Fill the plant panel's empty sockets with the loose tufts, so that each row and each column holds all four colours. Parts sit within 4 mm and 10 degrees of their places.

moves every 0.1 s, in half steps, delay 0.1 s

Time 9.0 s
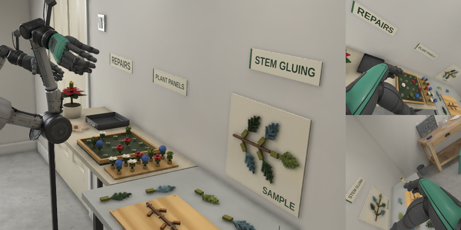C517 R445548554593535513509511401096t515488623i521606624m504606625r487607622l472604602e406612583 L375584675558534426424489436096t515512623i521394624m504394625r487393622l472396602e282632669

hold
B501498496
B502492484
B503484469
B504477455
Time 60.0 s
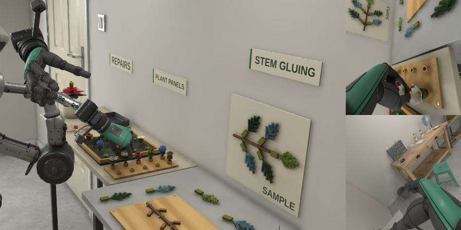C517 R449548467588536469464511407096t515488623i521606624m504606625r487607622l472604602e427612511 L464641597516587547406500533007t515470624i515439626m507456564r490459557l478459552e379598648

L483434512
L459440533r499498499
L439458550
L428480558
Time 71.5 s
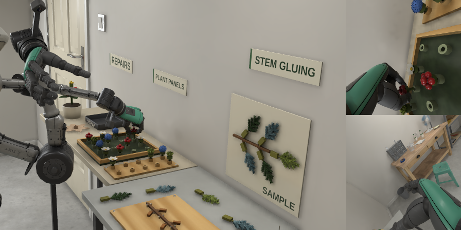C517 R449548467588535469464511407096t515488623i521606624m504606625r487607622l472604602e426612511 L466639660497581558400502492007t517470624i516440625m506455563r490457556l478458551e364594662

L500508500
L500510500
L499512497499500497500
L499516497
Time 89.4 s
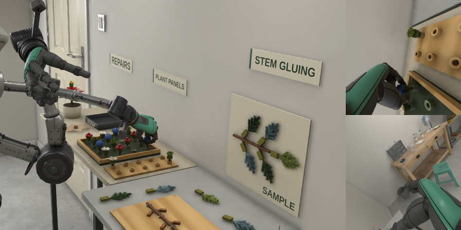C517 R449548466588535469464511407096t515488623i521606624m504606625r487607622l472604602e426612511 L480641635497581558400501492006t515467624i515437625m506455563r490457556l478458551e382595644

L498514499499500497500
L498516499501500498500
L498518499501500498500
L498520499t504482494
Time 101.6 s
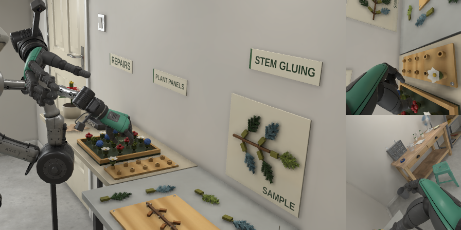C517 R449548467588535469464511407096t515488623i521606624m504606625r487607622l472604602e427612511 L459631605512585552403500524025t515481624i515426625m506456574r490460566l478461560e375594653

L471520432e524510470
L478528446e518510473
L486536466e508514484
L494538486
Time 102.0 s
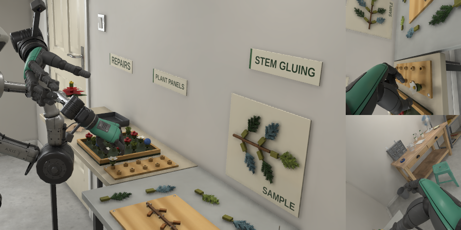C517 R449548466588535469464511407096t515488623i521606624m504606625r487607622l472604602e427612511 L454636591512585552403500524025t515481624i516426625m506456574r490460566l478461560e381596646

L497530496
L500520500
L500512500
hold
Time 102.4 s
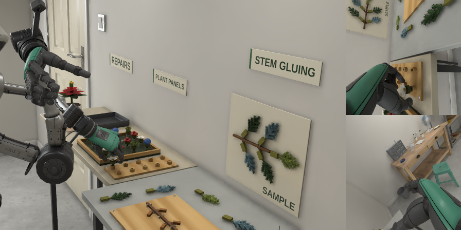C517 R449548467588535469464511407096t515488623i521606624m504606625r487607622l472604602e426612511 L453642590512585552403499523025t515481624i515426625m506456574r490460566l478461560e381599645

hold
Lt500497500i500501500
L499500497t500495500i500503500
hold
Lt500496500i500503500
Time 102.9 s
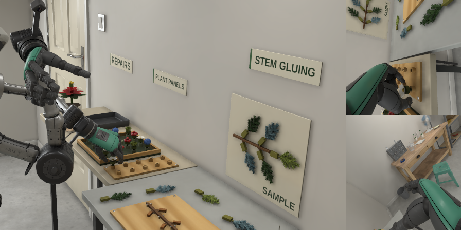C517 R449548467588535469464511407096t515488623i521606624m504606625r487607622l472604602e426612511 L453643590512585552403499523021t515478624i516427625m506456574r490460566l478461560e381599645

Lt500497500i500503500
Lt500497500
Lt499497500i499503500
Lt499496500i499503500
Lt500496500i500503500
Lt500496500i500504500
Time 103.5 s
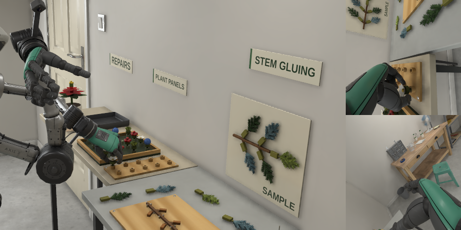C517 R449548467588535469464511407096t515488623i521606624m504606625r487607622l472604602e426612511 L453643590512585552403499523014t515473624i515432625m507456574r490460566l478461560e381599644

Lt500496500
Li500503500
Lt500496500i500504500
Lt501497499
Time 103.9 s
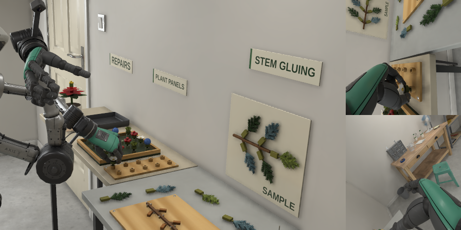C517 R449548467588535469464511407096t515488623i521606624m504606625r487607622l472604602e426612511 L453643590512585552403499523008t515469624i515435625m507456574r490460566l478461560e381599644

L500498500t501491497i501509497m500500497r500500498l501499498
L500488500t502485495i503515495r500500497
L500472500t502484495i503515495m500500497l501499497
L500452504t501484495i502515495m500500497r500500497
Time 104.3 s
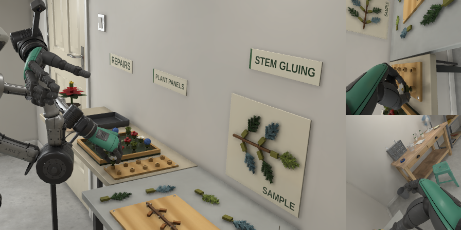C517 R449548467588535469464511407096t515488623i521606624m504606625r487607622l472604602e426612511 L453642590512585552403499523006t515467624i515437625m507456572r490459564l479461558e381599644

L498440513m500500497r500500497l500500498
L499444542m500500497l500500498
L502456577m500500497r500500497l500500498e462474553
L501472597e450478560
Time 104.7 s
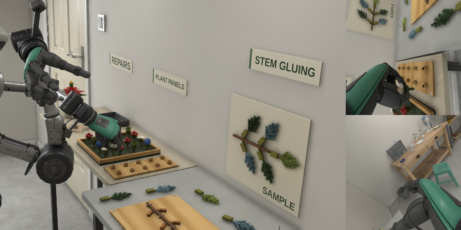C517 R449548466588535469464511407096t515488623i521606624m504606625r487607622l472604602e426612511 L453631594512585552403500524006t515467624i515437625m507456569r490460561l479460555e380595648

L500482603m500500497r500499497l500499498e441486560
L499492605e437492554
L502496604m500500497l500499498e437492547
L500500603r499499498l500499498
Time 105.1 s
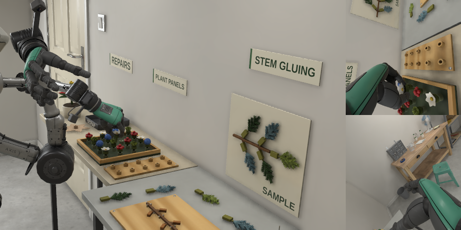C517 R449548467588535469464511407096t515488623i521606624m504606625r487607622l472604602e427612511 L453626616512585552403500524006t515467624i515437625m507456565r490459558l479459553e367591660

L500502603
L500506603
L501508597
L502514581
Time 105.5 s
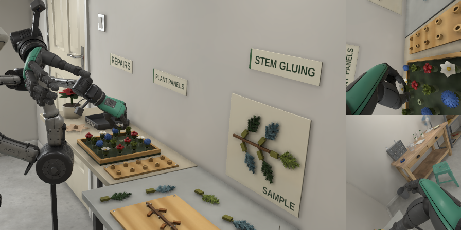C517 R449548467588535469464511407096t515488623i521606624m504606625r487607622l472604602e426612511 L453627639512585552403500524006t515467624i515437625m507456563r490458556l478458551e354590668

L500522563t502484495m500499499r500499500
L500532536
L499540511
L500534500e497504501
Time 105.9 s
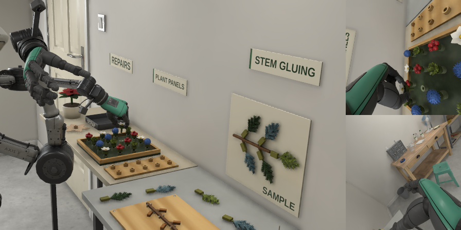C517 R449548467588535469464511407096t515488623i521606624m504606625r487607622l472604602e426612511 L453632652512585552403500524006t515467624i515437625m507455563r490458556l478458551e348591670

L499524497
hold
L498504499
L500500500
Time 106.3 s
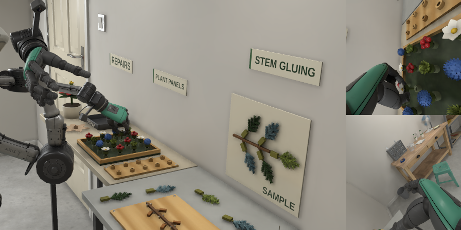C517 R449548467588535469464511407096t515488623i521606624m504606625r487607622l472604602e426612511 L453637652512585552403500523006t515467624i515437625m507455563r490457556l478458551e348592670

hold
Lt502483494i503517494
L497504501500502491500t502482494i503518494
L495508502499502484500
L495510502
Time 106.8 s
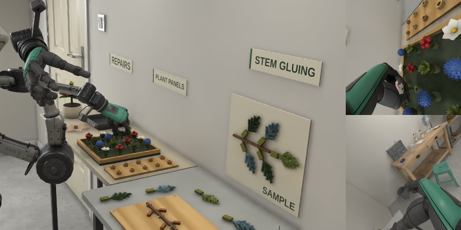C517 R449548466588535469464511407096t515488623i521606624m504606625r487607622l472604602e426612511 L453638652515584552403502524006t515467624i515437625m507455563r490457556l478458551e347593670

L498506499
L500508500
L500508500
L500510500499498497500
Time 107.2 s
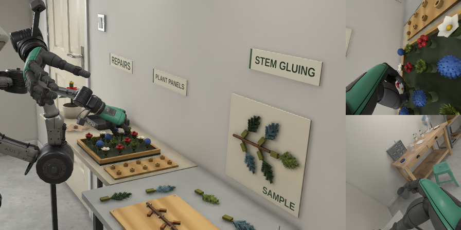C517 R449548467588535469464511407096t515488623i521606624m504606625r487607622l472604602e426612511 L453640653519584552403507524006t515467624i515437625m507455562r490457556l478458551e344594671

L498514499
L498516499499500497500
L500518500
L500520500
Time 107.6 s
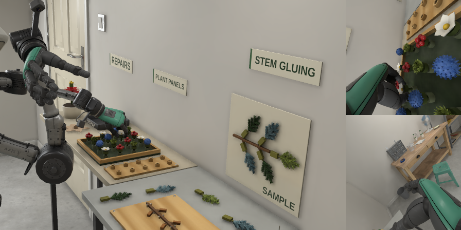C517 R448548466588535469464511407096t515488623i521606624m504606625r487607622l472604602e426612511 L453641653520583551403509523006t514467624i515437625m507455562r490457556l478458551e344595671

L498520499499500497500
L500516500t505482494
hold
L501506503500500504500
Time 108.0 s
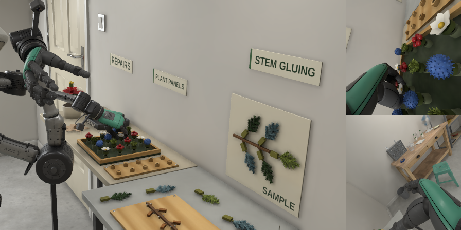C517 R448548466588535469464511407096t515488623i521606624m504606625r487607622l472604602e426612511 L453643652522583551403511523006t512466624i515437625m507455562r490457556l478458551e343596671

L501502503501500507500
L502500501
L502498501500500504500
hold
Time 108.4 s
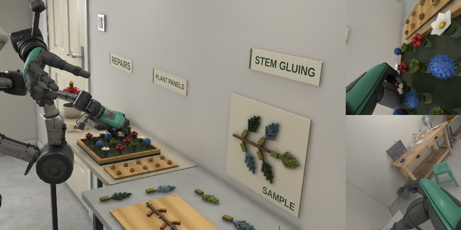C517 R449548466588535469464511407096t515488623i521606624m504606625r487607622l472604602e426612511 L453643652520583552403508523006t514467624i515437625m507455562r490457556l478458551e344595670

hold
L500498500
hold
Lt503486496i502513496
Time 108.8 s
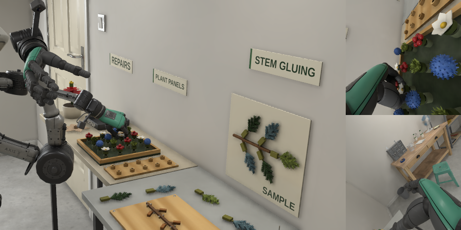C517 R449548467588535469464511407096t515488623i521606624m504606625r487607622l472604602e426612511 L453643653518584551403507524006t515467624i515437625m507455562r490457556l478458551e345595670

L500500500t501495499i501505499
L500502500t500501500i500499500
Li500499500
Lt500501500i500498500
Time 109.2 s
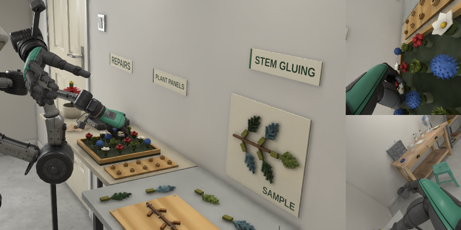C517 R449548466588535469464511407096t515488623i521606624m504606625r487607622l472604602e426612511 L453643653518584551403507524008t515469624i515435625m507455562r490457556l478458551e344595670

Lt500502500i500498500
Lt500507500i500494500m500501502r500501501l500501501
L500498500t500512500i500491500m500501506r500503503l500500503
L500496500i500493500m500502507r500502506l500501503
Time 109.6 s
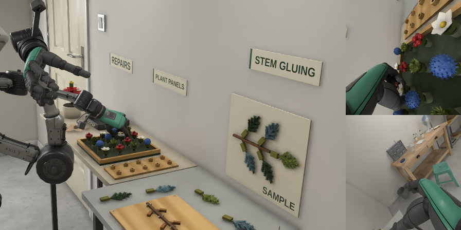C517 R449548467588535469464511407096t515488623i521606624m504606625r487607622l472604602e426612511 L453643653518584551403507523015t514473624i515431625m507456564r490458557l478459552e344595670

Lt501506500m499501507r500501504l501503504
Lm499500506r500500503l501502505
Lr500500502l500500503
Lr500500502l500499503
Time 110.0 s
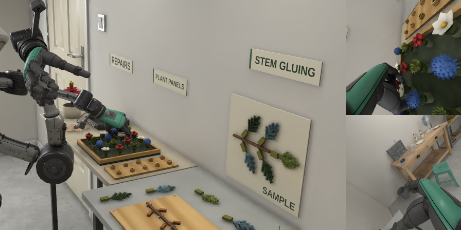C517 R449548467588535469464511407096t515488623i521606624m504606625r487607622l472604602e426612511 L453643653518584551403507523025t515481624i515426625m506457572r490460562l478461557e345595670

L498496499t500503500i500497500m500500501r500500502
L498486499t500508500i500492500r500500502
L500474500t500509500i500491500r500500502
L500456500r500500502l501501501
